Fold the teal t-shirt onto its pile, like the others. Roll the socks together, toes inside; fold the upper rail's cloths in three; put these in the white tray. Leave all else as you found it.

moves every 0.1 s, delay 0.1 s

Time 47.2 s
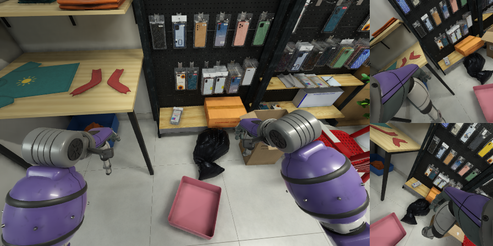C548 R547611326500600500492500600050t515514625i521579626m504579625r487580621e584598246 L442611317500600500509500400096t515512623i521394624m504394625r487393622e434606233 E495548

B512526500
B513529500
B514530499
B515532499
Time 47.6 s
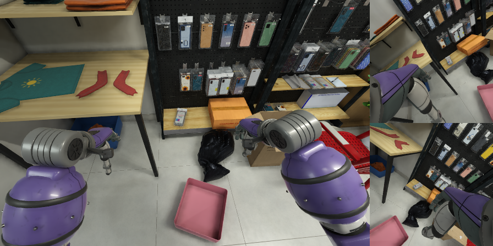C548 R547611326500600500492500600050t515514625i521579626m504579625r487580621e582598246 L442611317500600500509500400096t515512623i521394624m504394625r487393622e432606234 E495548

B515534499
B516536500
B517537500
B518538500
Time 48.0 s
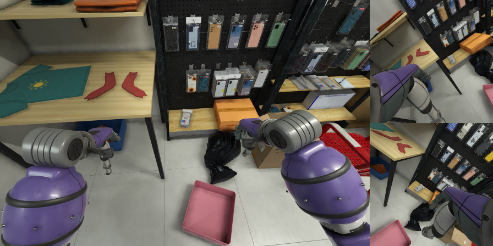C548 R547611326500600500492500600050t515514625i521579626m504579625r487580621e582598247 L442611317500600500509500400096t515512623i521394624m504394625r487393622e432606234 E495548

B518538499
B518539499
B518541499
B519542500
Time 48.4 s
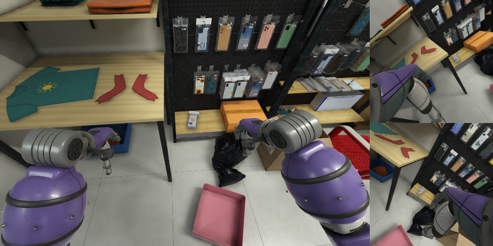C548 R547611326500600500492500600050t515514625i521579626m504579625r487580621e584598246 L442611317500600500509500400096t515512623i521394624m504394625r487393622e434606233 E495548

B519541500
B519541499
B519542499
B519542499
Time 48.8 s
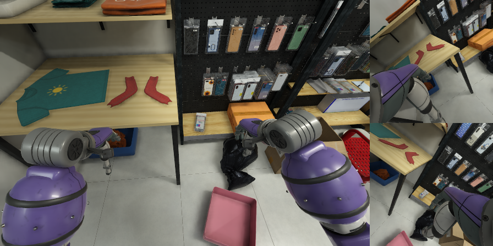C548 R547611326500600500492500600050t515514625i521579626m504579625r487580621e584598245 L442611317500600500509500400096t515512623i521394624m504394625r487393622e434606233 E495548

B519541500
B518540500
B517538500
B517538499
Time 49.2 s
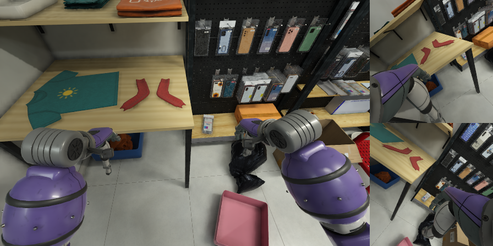C548 R547611326500600500492500600050t515514625i521579626m504579625r487580621e585598245 L443612317500600500509500400096t515512623i521394624m504394625r487393622e435606233 E495548

B517536499
B516535499
B516534500
B515533500
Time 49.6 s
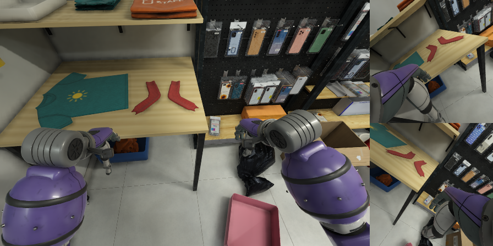C548 R547611326500600500492500600050t515514625i521579626m504579625r487580621e584598245 L442611317500600500509500400096t515512623i521394624m504394625r487393622e434606233 E495548

B514531500
B513528499
B512525499
B511523500
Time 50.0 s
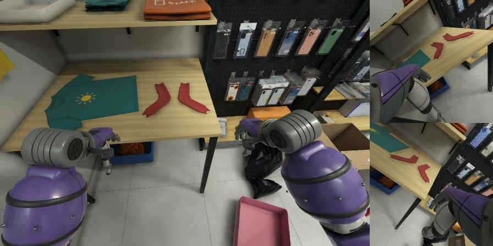C548 R547611326500600500492500600050t515514625i521579626m504579625r487580621e584598245 L442612317500600500509500400096t515512623i521394624m504394625r487393622e435606233 E495548

B509521500
B508519500
B507516499
B506513500
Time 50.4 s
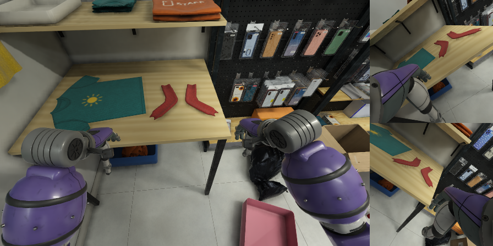C548 R547611326500600500492500600050t515514625i521579626m504579625r487580621e584598245 L442612317500600500509500400096t515512623i521394624m504394625r487393622e434606233 E495548

B505510500
B504508500
B502505500
B501502500
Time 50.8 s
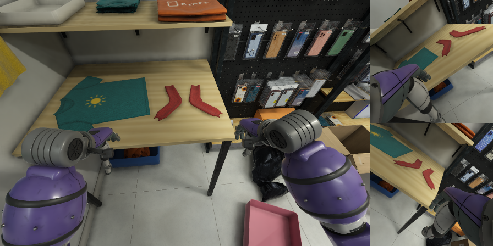C548 R547611326500600500492500600050t515514625i521579626m504579625r487580621e584598246 L442611317500600500509500400096t515512623i521394624m504394625r487393622e434606233 E495548

B505503500
B515507500
B528513500
B539518500
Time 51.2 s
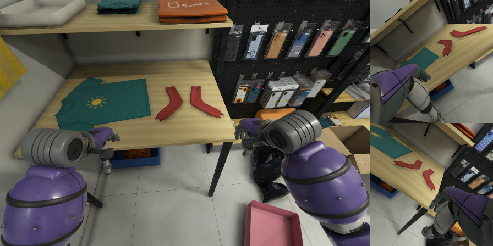C548 R547611326500600500492500600050t515514625i521579626m504579625r487580621e583598247 L442611317500600500509500400096t515512623i521394624m504394625r487393622e433606234 E495548

B549523500
B555526500
B558528500
B560529500
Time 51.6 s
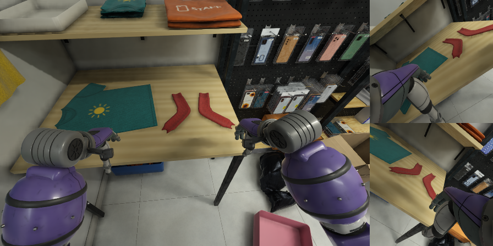C548 R547611326500600500492500600050t515514625i521579626m504579625r487580621e584598246 L442611317500600500509500400096t515512623i521394624m504394625r487393622e434606233 E495548

B558527500
B553525500
B548522500
B539518500
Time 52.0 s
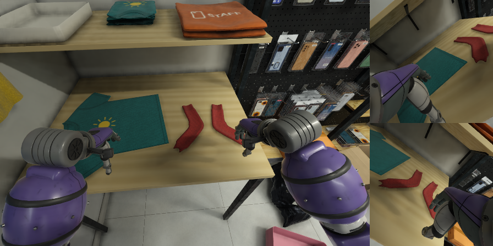C548 R547611326500600500492500600050t515514625i521579626m504579625r487580621e584598245 L442612317500600500509500400096t515512623i521394624m504394625r487393622e434606233 E495548

B528513500
B516508500
hold
hold
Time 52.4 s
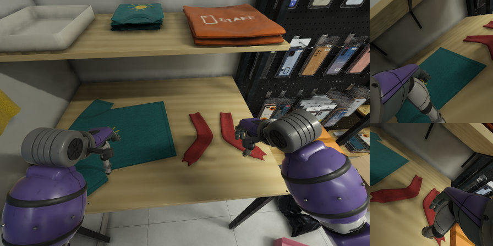C548 R547611326500600499492501600050t515514625i521579626m504579625r487580621e585598245 L443612317500600499509499400096t515512623i521394624m504394625r487393622e435606232 E495548

hold
hold
hold
hold
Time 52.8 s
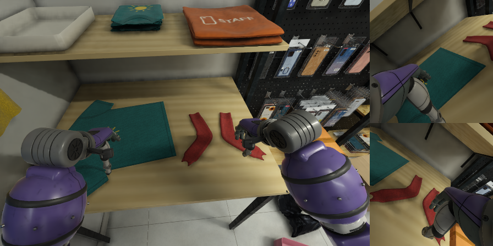C548 R547611326500600500492500600050t515514625i521579626m504579625r487580621e584598246 L442611317500600500509500400096t515512623i521394624m504394625r487393622e434606233 E495548

hold
hold
E513491
E536476
E557462
